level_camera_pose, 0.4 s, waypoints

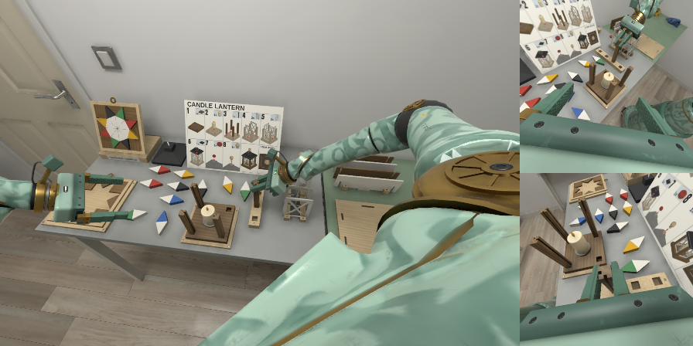R -19 594 455, -78 62 11, 14 0 99, 18. L -363 460 316, 72 58 39, 47 1 -88, 110. Base. Head -38 49. Camera 1544, 0 76 66, 100 0 0
R495648364422562511514500599018 L409615329572558539547501412110 B500500500 E500500

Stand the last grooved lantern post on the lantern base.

R491643363426562526534500594000 E501500
